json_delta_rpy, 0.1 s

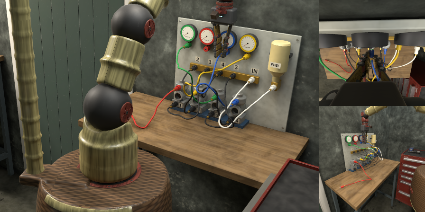R 699 -267 304, 5 -2 -100, -36 -93 0, 13. Base. Camera -915 -298 746, 91 15 -39, 18 -98 3

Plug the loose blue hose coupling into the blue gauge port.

{"arm": {"position": {"x": 0.4, "y": -0.1, "z": -0.2}, "grip": 0.00}}
